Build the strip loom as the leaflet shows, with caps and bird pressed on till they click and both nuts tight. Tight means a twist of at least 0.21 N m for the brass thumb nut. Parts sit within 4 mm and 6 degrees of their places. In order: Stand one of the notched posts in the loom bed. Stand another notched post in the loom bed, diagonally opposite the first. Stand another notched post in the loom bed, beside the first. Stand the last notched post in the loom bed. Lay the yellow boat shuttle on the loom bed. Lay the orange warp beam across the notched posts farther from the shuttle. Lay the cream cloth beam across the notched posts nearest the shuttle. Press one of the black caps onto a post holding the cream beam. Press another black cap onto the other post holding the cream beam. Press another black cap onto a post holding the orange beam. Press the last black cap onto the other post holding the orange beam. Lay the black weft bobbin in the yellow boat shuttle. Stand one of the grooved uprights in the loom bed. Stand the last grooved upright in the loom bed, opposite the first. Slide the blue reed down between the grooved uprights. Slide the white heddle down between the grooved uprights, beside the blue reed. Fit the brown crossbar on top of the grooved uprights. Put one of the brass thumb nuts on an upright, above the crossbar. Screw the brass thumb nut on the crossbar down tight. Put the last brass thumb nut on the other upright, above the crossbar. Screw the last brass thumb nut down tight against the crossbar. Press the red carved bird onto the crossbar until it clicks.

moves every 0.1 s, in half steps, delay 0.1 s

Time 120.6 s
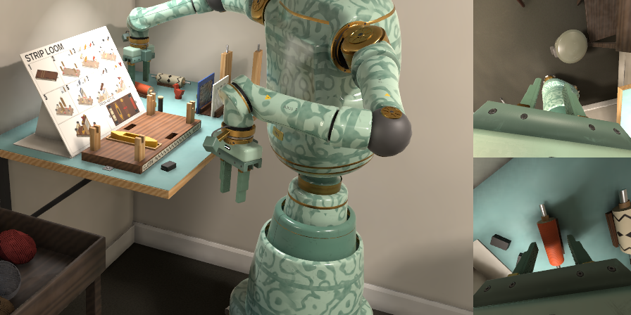C524 R425677801500600500560500580058e492595792 L507657560499600501437499578043e577606538

R500528500
R500514500
R500504500
hold
hold
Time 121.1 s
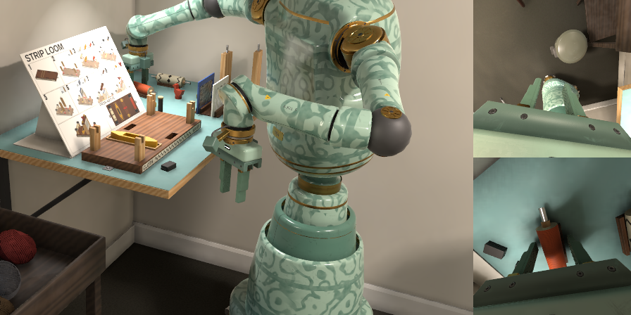C524 R424682801500600500560500580058e490599791 L507657560499600501437499578043e577606538

R500500500500498500460
R500500500500498500460
R500500500500500500460
R501500499500500500490
R501500499500500500490
R501500501500500500490
R501500501
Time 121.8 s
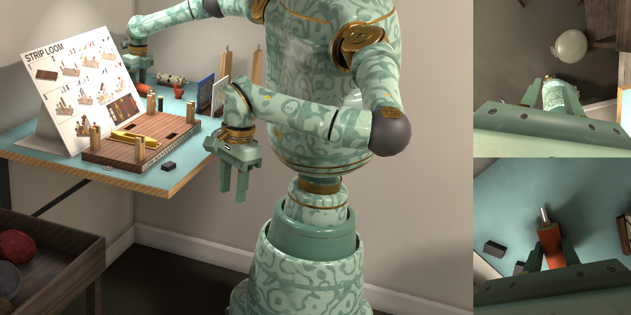C524 R424682801500600500559500581035e490599791 L507657560499600501437499578043e577606538

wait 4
R503470497
R507442487
R517432461500496500500
R532442434500492500500
R540456417499492499500
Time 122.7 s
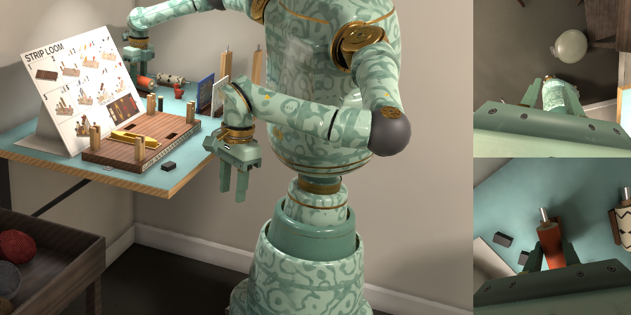C524 R426673798500600501558499581035e493592793 L507657560499600501437499578043e577606538

R544464410497492500500
R544470407497490500500
R544472407499490499500
R543472405499490499500e507486501
R544470404499490499500e504496501
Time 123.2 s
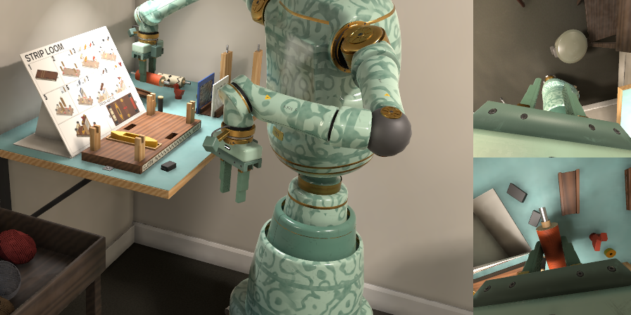C524 R436664775500600501551500586035e498578795 L507657560499600501437499578043e577606538

R543468405499490499500
R543470405500490500500
R544474404500490500500
R543480405499490499500
R543490405497490500500
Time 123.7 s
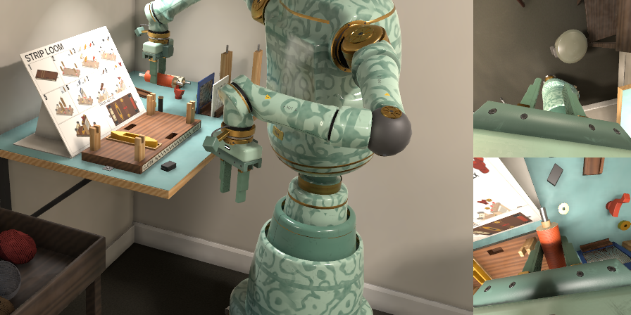C524 R447657750500600501543499590035e498579795 L507657560499600501437499578043e577606538

R541504410499492501500
R531524433500494500500
R519536457499496499500
R508528480
R503508494
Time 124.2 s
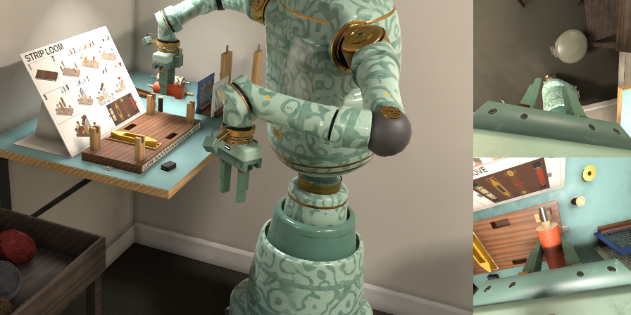C524 R456660730500600500537499593035e491594792 L507657560499600501437499578043e577606538

hold
hold
hold
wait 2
R501498501
hold
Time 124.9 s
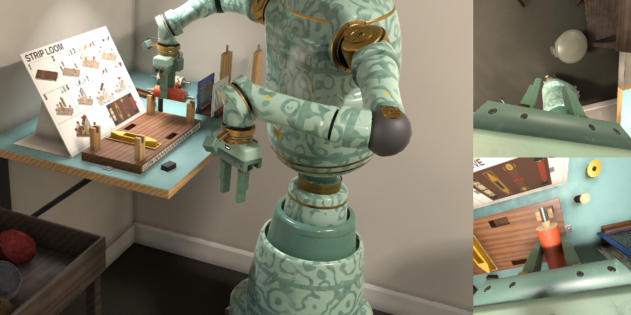C524 R456662729500600500537500593035e491595792 L507657560499600501437499578043e577606538

hold
hold
R500500500501500501500
R499500501503500506500
R500502500503500508500
R501504501
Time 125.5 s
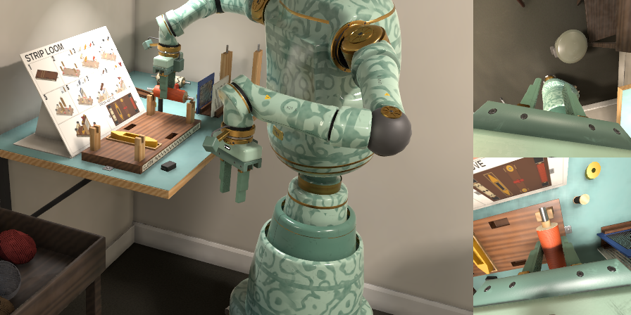C524 R456662730498600501537500593035e491595792 L507657560499600501437499578043e577606538

R501506501502500504500
R501506501
R503504500
R506502497
R506502497
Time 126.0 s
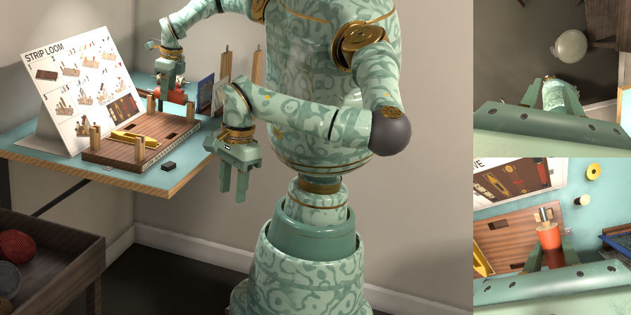C524 R456664730495600502537500593035e491596792 L507657560499600501437499578043e577606538

R504504498500500497500
R501506501498500496500
R500506500497500494500
R500506500
R500508500498500496500
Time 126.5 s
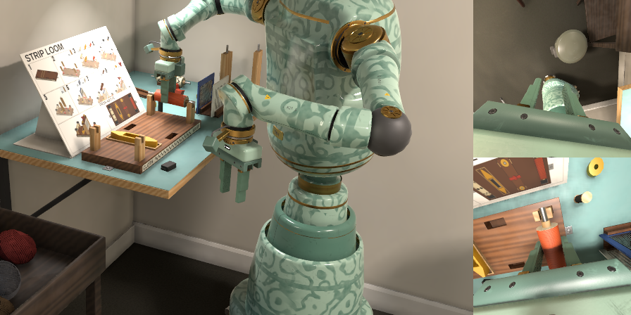C524 R457665729498600501537500593035e491596792 L507657560499600501437499578043e577606538

R500508500
R500508500498500496500
R500506500
R501506501
R500504503
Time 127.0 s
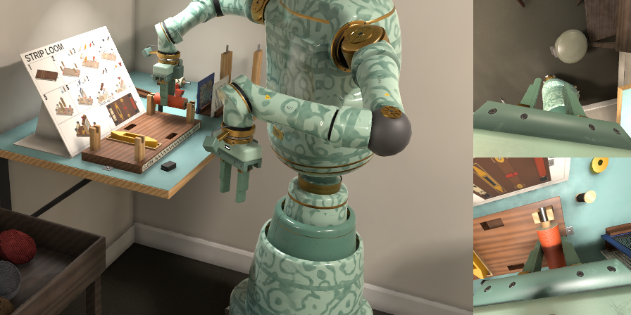C524 R457668729501600500537500593035e490598791 L507657560499600501437499578043e577606538

R499504501
R500502500
hold
hold
hold
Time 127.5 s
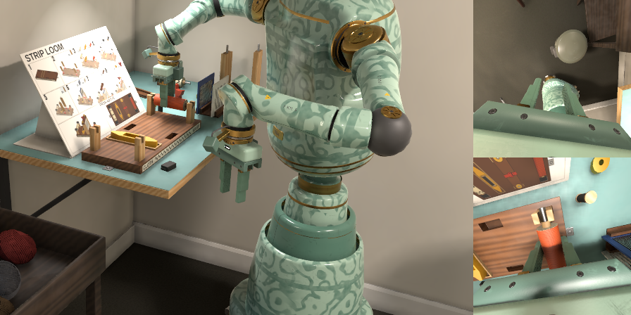C524 R457669729501600500537500593035e490598791 L507657560499600501437499578043e577606538

R500502500500500500512
hold
hold
hold
hold
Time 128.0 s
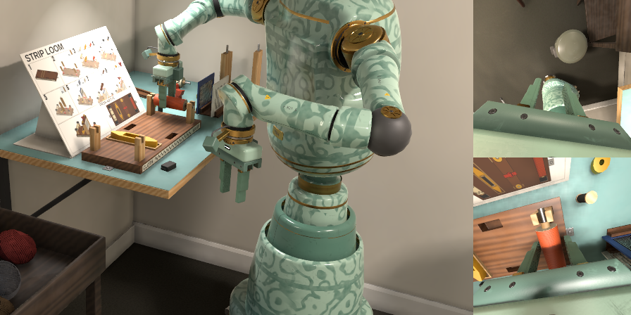C524 R457669729501600500537500593047e490599791 L507657560499600501437499578043e577606538

hold
R501498501
hold
hold
R500468500
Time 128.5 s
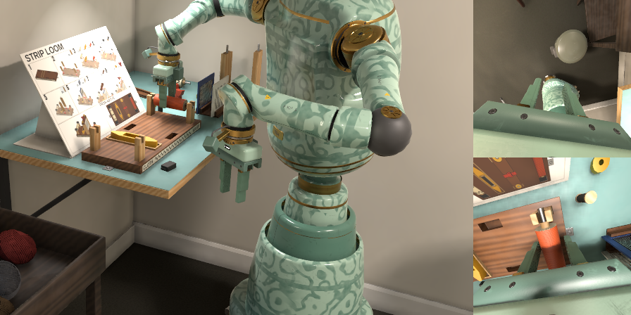C524 R457669730501600500537500593047e491598791 L507657560499600501437499578043e577606538

R500438506
R499428524
R498438548
R495468575
R491496596500500497504
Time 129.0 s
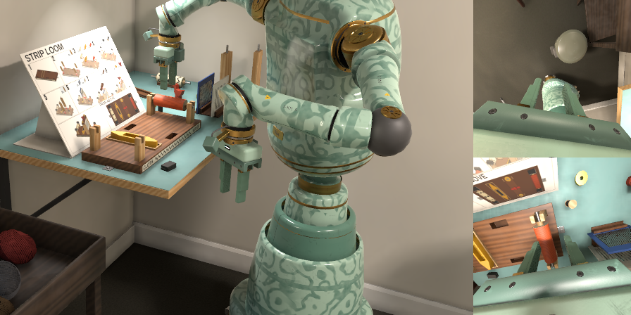C524 R456655736500600500537500593047e494586794 L507657560499600501437499578043e577606538

R490512606e550426509
R490516606500498500500
R493518606
R493516603500500500505
R491518605
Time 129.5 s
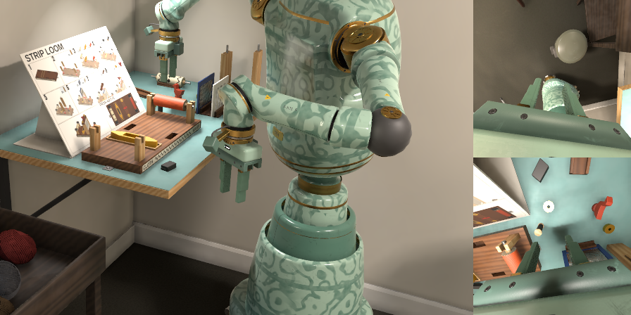C524 R454658764501600500536500593056e506568796 L507657560499600501437499578043e577606538

R492518608
R490518606
R491518605501498501500
R491518605
R491518605500498500503
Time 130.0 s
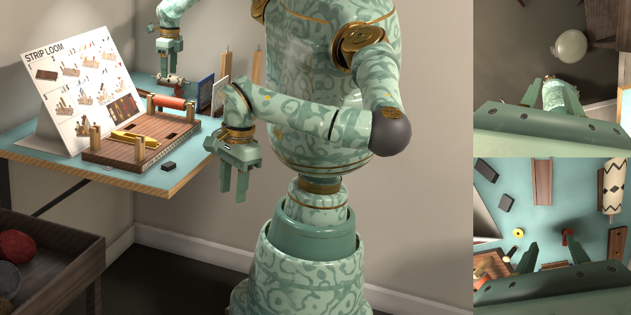C524 R452663792501600500536500593056e510566797 L507657560499600501437499578043e577606538

R491518605
R490518606
R490518604
R491520599
R494522585
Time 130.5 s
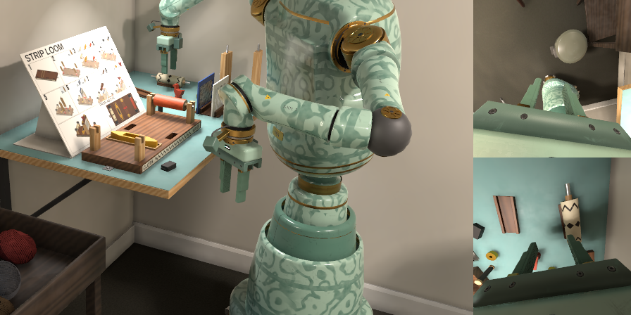C524 R449668820501600499536501593059e508574798 L507657560499600501437499578043e577606538

R495520564
R497512535
R497504511
hold
hold
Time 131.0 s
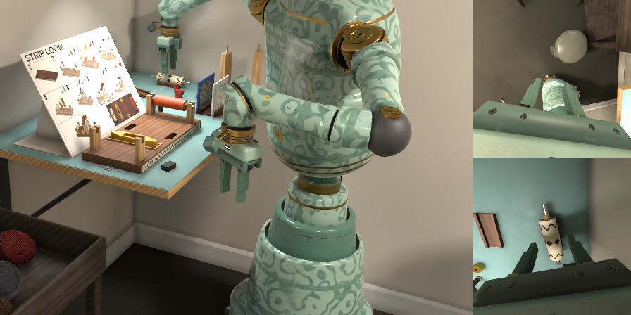C524 R448671831501600499536500593059e503582798 L507657560499600501437499578043e577606538

hold
hold
R500520500501500501500
R497540500
R497548500501502501500
R497542500
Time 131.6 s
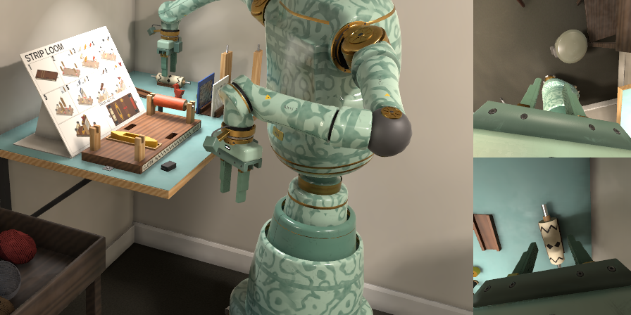C524 R448675831500600500536500593059e501585797 L507657560499600501437499578043e577606538

R500528500
R501514501
hold
hold
hold
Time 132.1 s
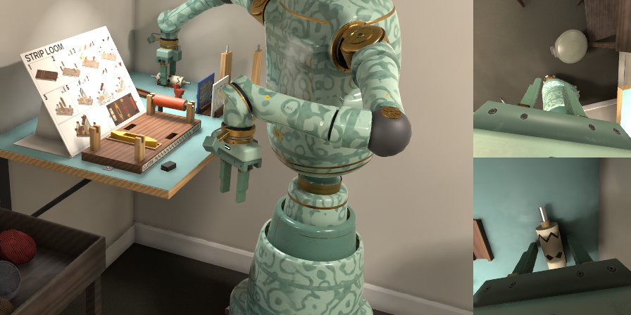C524 R448682831500600501537499593059e499589796 L507657560499600501437499578043e577606538

R500498500500500500460
R500500500500500500460
R500500500500500500460
R500500500500500500490
R500500500500500500490
R500500500500500500490
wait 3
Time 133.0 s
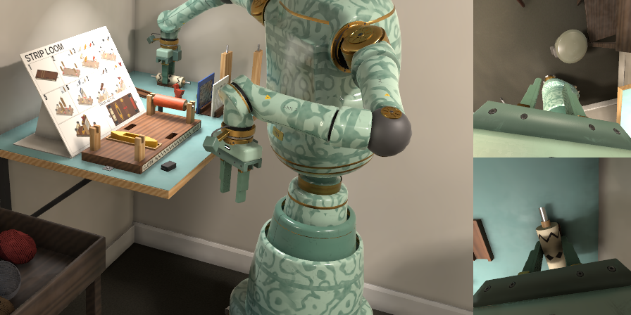C524 R448682831500600501536499593035e499589796 L507657560499600501437499578043e577606538

hold
R500468494
R500438483
R497426453
R494438422
R490448403
